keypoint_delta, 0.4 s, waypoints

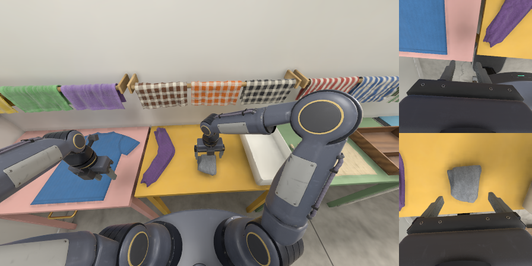R 46 579 354, 0 100 0, 100 0 6, 108. L -375 520 220, 0 100 -1, 100 1 5, 48. Base. Head -3 49. Camera 691, 0 75 66, 100 0 0

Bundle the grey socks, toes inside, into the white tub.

R499512480514500531488499524 L500500500 B500500500 E499500
